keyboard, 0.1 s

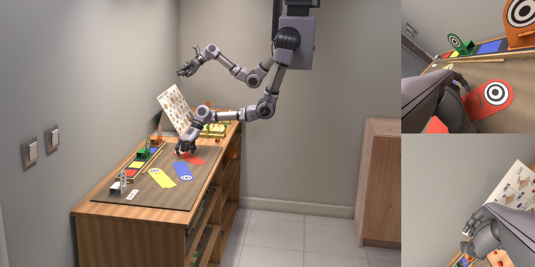R -117 494 2740, -46 9 -88, -62 68 40, 18, tips 15 30 124, 22 64 126, 5 63 125, -11 40 66, -27 37 59. L -69 831 2248, 0 100 0, 75 0 67, 42, tips 15 -7 119, 24 -85 120, 5 -43 74, -11 -40 66, -27 -38 60. Base. Camera 853, 0 31 95, 100 0 0

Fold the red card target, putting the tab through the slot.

L> f2
